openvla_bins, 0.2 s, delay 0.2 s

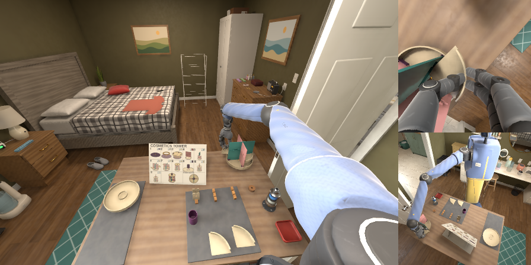R 226 121 1234, 3 84 55, -61 -42 67, 0, tips 0 -9 176, 15 10 178, -15 10 177. Head -26 34. Camera 914, -2 -82 -57

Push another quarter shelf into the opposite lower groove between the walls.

132 128 128 128 128 128 0 128 128 128 128 128 128 128 128 128 128 128
